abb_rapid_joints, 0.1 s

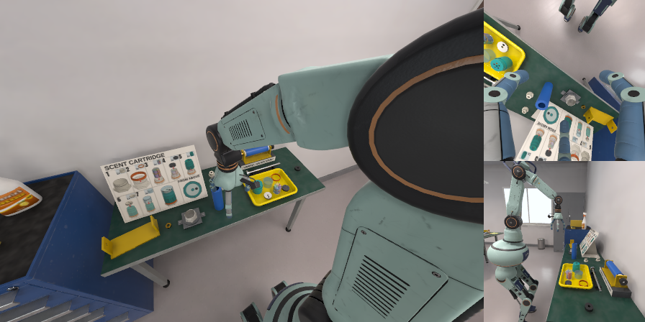R joints -8 -1 120 -1 53 -84, 354 49 302, 0 1 -100, -4 100 1, 121, tips 0 -69 147, 59 34 147, -59 34 147. Torso joints 270. Base. Camera 46 170 776, 64 -35 -68, -48 -88 0
MoveAbsJ [-7.6,-0.6,119.7,-0.8,53.0,-84.2], vmax, fine, tool0;
g_MoveTo 120.5;
Set_thumb [0.0,-68.8,146.8];
Set_index [58.9,33.9,147.0];
Set_middle [-58.9,34.2,147.0];
Set_torso [270.5];
Set_base [0.0,0.0,0.0];

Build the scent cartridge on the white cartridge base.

MoveAbsJ [-0.6,3.3,118.4,-0.4,50.1,-93.4], vmax, fine, tool0;
g_MoveTo 104.7;
Set_thumb [0.0,-63.7,146.8];
Set_index [48.9,28.9,147.0];
Set_middle [-49.9,28.2,147.0];
Set_base [-0.2,0.1,0.0];
